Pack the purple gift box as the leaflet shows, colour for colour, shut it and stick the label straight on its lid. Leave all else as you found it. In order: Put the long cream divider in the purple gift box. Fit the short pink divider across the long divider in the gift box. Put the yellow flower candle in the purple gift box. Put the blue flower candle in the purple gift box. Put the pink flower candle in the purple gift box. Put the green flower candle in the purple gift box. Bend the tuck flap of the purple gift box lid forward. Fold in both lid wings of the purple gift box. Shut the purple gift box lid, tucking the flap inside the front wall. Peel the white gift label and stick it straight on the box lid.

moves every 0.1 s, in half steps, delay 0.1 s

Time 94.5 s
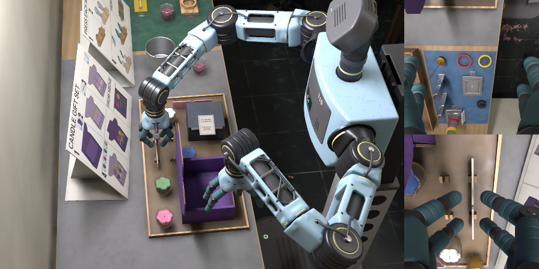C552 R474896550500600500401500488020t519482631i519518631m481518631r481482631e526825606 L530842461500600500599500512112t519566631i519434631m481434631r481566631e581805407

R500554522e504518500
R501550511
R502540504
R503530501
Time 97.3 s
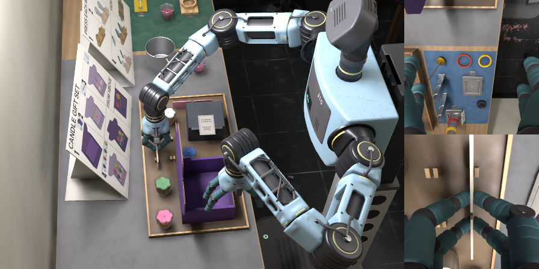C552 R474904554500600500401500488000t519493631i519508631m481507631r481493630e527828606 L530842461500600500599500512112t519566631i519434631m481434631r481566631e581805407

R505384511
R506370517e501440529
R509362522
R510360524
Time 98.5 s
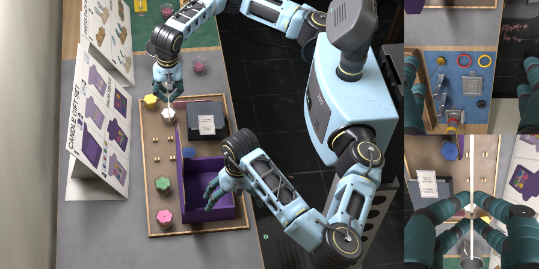C552 R487849555499600500401499488000t519493631i519508631m481507631r481493630e531804618 L530842461500600500599500512112t519566631i519434631m481434631r481566631e581805407

R607510433
R605534423
R591558414
R572574406499498498500
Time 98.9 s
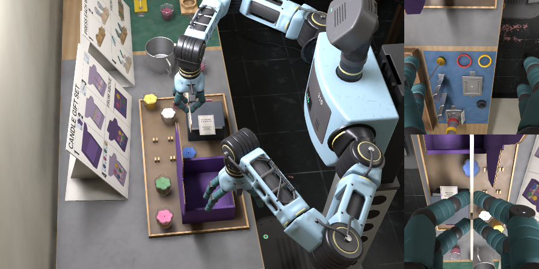C552 R504853544499600500401499488000t519493631i519508631m481507631r481493630e529806615 L530842461500600500599500512112t519566631i519434631m481434631r481566631e581805407

R550584399e470528421
R535590395e471532411
R527594393e475534401
R521594395
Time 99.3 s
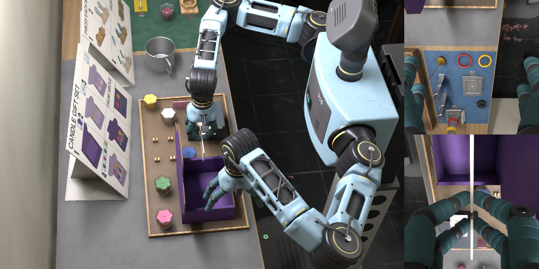C552 R510867527500600500401500487000t519493631i519508631m481507631r481493630e524810602 L530842461500600500599500512112t519566631i519434631m481434631r481566631e581805407

R521594407
R518592424
R512578452
R505560475
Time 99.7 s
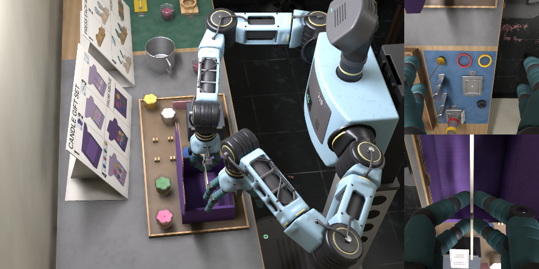C552 R513881513501600500401501487000t519493631i519508631m481507631r481493630e523817589 L530842461500600500599500512112t519566631i519434631m481434631r481566631e581805407

R503536492
hold
hold
hold
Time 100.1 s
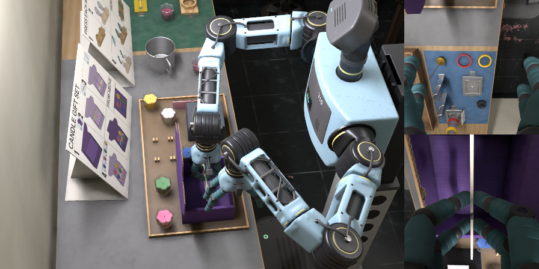C552 R513886512500600500401500487000t519493631i519508631m481507631r481493630e523820587 L530842461500600500599500512112t519566631i519434631m481434631r481566631e581805407

hold
R501512502
R499528503500502500500
R499552503
R500570504
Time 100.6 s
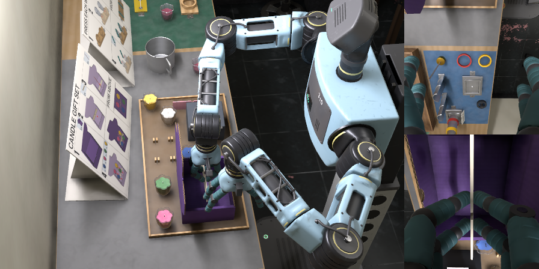C552 R512889512500600500401500487000t519493631i519508631m481507631r481493630e523822587 L530842461500600500599500512112t519566631i519434631m481434631r481566631e581805407

R502576504e505532493
R502574504
R501558502
R504544503
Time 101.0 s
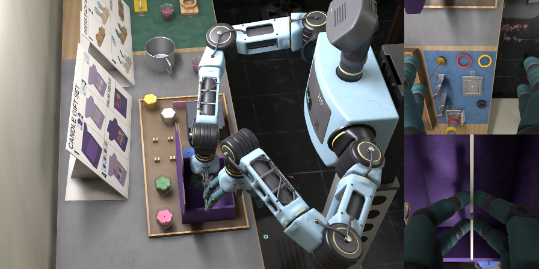C552 R512901512500600500401500488000t519493631i519508631m481507631r481493630e524827585 L530842461500600500599500512112t519566631i519434631m481434631r481566631e581805407

R501530502
R502524504
hold
Rt500505498i500490496m500491496r500508497
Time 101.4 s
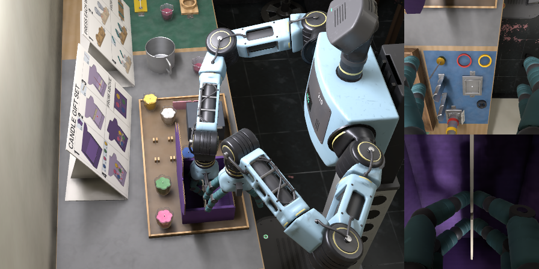C552 R512906512500600500401500488000t519493631i519508631m481507631r481493630e525829585 L530842461500600500599500512112t519566631i519434631m481434631r481566631e581805407

Rt500502499i500497499m500497499r500503499
Rt500499500i500501500m500501500r500499500
Rt500497500i500503500m500503500r500497500
Rt500495500i500505500m500505500r500495500
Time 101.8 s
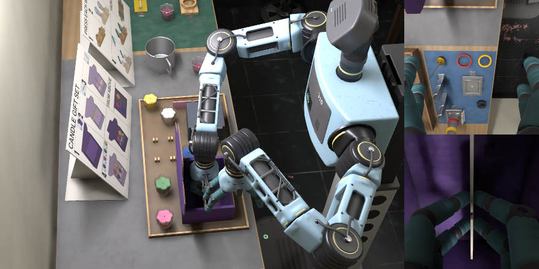C552 R512907512500600500401500488001t519492631i519509631m481509631r481492631e525829585 L530842461500600500599500512112t519566631i519434631m481434631r481566631e581805407

R501500502t500491500i500508500m500508500r500492500
Rt500493500i500506500m500506500r500494500
Rt500496500
Ri500501500
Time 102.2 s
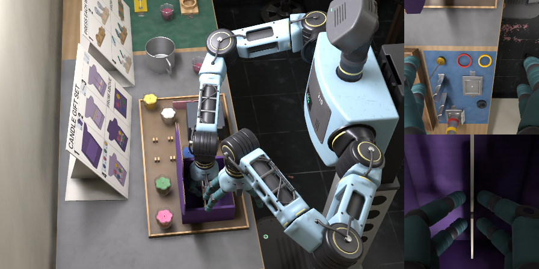C552 R512907512500600500401500488015t519484631i519516631m481515631r481485631e525830585 L530842461500600500599500512112t519566631i519434631m481434631r481566631e581805407

hold
hold
hold
hold
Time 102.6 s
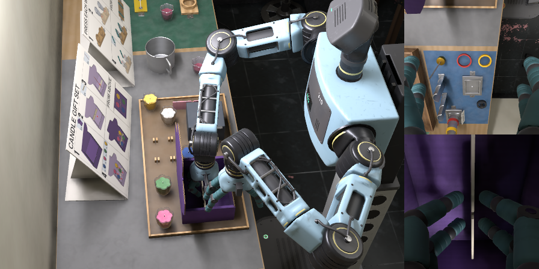C552 R512907512500600500401500488016t519484631i519516631m481516631r481484631e525830585 L530842461500600500599500512112t519566631i519434631m481434631r481566631e581805407

hold
hold
hold
hold
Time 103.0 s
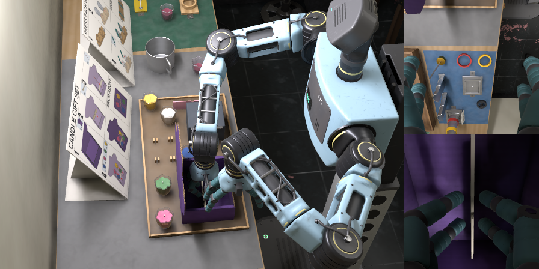C552 R512907512500600500401500488016t519484631i519516631m481516631r481484631e525830585 L530842461500600500599500512112t519566631i519434631m481434631r481566631e581805407

hold
hold
R503486501 L501502506506494495500t500498500i500502500m500502500r500498500
R504472503 L498506514513488491500t500488500i500512500m500512500r500488500
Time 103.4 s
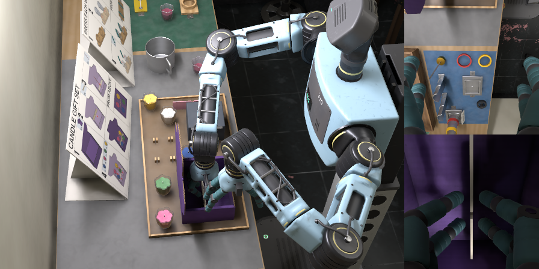C552 R512907512500600500401500488016t519484631i519516631m481516631r481484631e525829585 L530842461500600500599500512112t519566631i519434631m481434631r481566631e581805407

R502444504 L495514525527474482500t500488500
R503420510500498500500t500501500i500498500m500499500r500501500 L494522537538464474500t500489500i500511500m500511500r500489500
R506408535500494500500t500504499i500493498m500494498r500506498e492450542 L491530545549456469500t500489500i500511500m500511500r500489500
R509410563500486500500t500501500i500499500m500499500r500501500 L490534552555452466500t500489500i500511500m500511500r500489500
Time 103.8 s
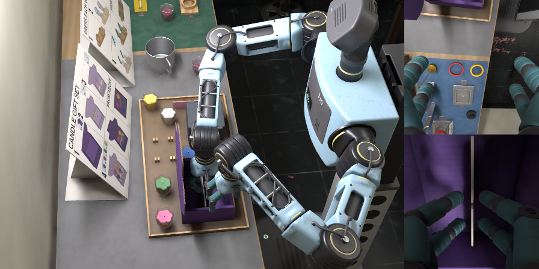C552 R512898513500600499401500487015t519484631i519515631m481516631r481485631e524824588 L529845465509598516596487526091t519553631i519446631m481446631r481554631e580807407

R509432589500476500500 L489536555556448465500t500489500i500511500m500511500r500489500
R509456603502468499500 L492538555556448465500t500489500i500511500m500511500r500489500
R504480603502462499500 L492538555558446464500t500489500i500511500m500511500r500489500
R499494597502458499500 L491540554558446464500t500489500i500511500m500511500r500489500e522530491
